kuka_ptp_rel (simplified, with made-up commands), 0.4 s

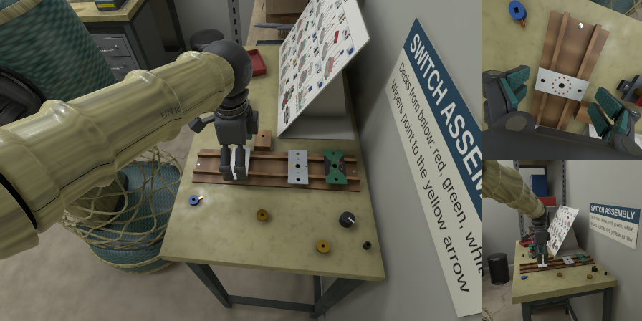R joints 131 49 53 128 -72 -72 70, 571 -187 44, 0 0 -100, 4 100 0, 108. Torso joints 427. Camera 643 -550 521, -11 59 -80, 99 7 -8

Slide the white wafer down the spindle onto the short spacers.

PTP_REL {A1 -1.40, A2 -0.57, A3 -1.61, A4 0.31, A5 -2.10, A6 2.16, A7 1.23}
